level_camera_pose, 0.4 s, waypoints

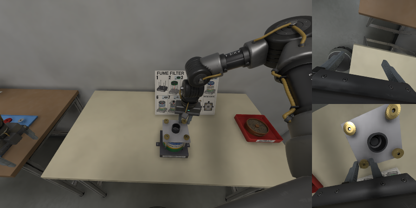R 144 506 397, 0 100 0, -99 0 15, 33. L -563 507 244, 0 100 0, 5 0 100, 110. Base. Camera 1519, 0 69 72, 100 0 0
R536626349500600500401500515033 L359627311500600500505500600110 B500500500

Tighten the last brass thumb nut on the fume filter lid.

R536626349500600500435500424033
